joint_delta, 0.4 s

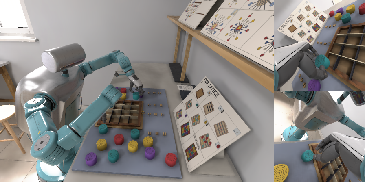R joints 114 51 -67 103 133 -101 -66, 463 -202 100, 0 0 -100, -65 76 0, 16, tips 15 31 125, 21 62 125, 4 62 125. L joints 131 34 -90 104 82 -70 46, 609 71 90, -1 1 -100, -88 48 1, 25, tips 16 -19 107, 16 -74 108, 6 -45 63. Torso joints 71. Base. Camera 690 -771 616, -8 86 -51, 100 10 1

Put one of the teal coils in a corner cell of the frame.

R504508494505507497493499t499500500i500500500m500500500 L490459494494474504540485t500494499i501507498m500500500
